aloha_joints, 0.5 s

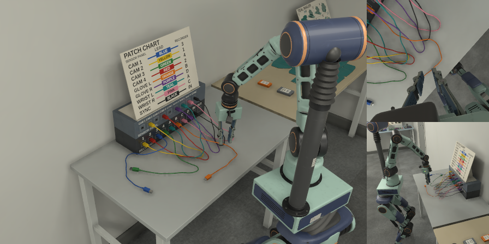R joints 30 17 47 130 -26 37 56, 392 69 135, 8 -3 -100, -34 -94 1, 28. Torso joints 330. Base. Camera -663 936 1149, 70 -44 -57, -53 -85 0
[0.518, 0.294, 0.821, 2.274, -0.452, 0.649, 0.984, 0.20, 0.330, 0.000, 0.000, 0.000]

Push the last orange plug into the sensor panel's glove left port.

[0.585, 0.388, 0.955, 2.309, -0.573, 0.602, 0.503, 0.20, 0.331, 0.000, 0.000, 0.000]
